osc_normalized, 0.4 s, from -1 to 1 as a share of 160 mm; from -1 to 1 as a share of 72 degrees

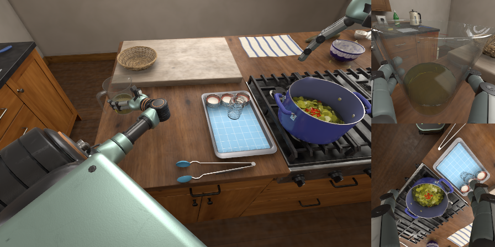R 625 12 410, 0 0 -100, 0 100 0, 126, tips 0 -75 146, 12 74 147, -12 74 147. L 425 667 86, -6 98 -19, 100 6 -1, 107, tips 0 62 146, 12 -63 147, -12 -62 147. Camera 115 52 644, 50 40 -77, 63 -78 0

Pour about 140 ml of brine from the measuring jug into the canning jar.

[0.000, -0.003, 0.001, 0.000, 0.000, 0.000, -1.00, 0.000, 0.000, 0.000, 0.000, 0.000, 0.000, 0.000, 0.000, 0.000, 0.299, -0.291, 0.242, 0.023, 0.085, -0.185, -0.46, 0.000, 0.000, 0.000, 0.000, 0.000, 0.000, 0.000, 0.000, 0.000]
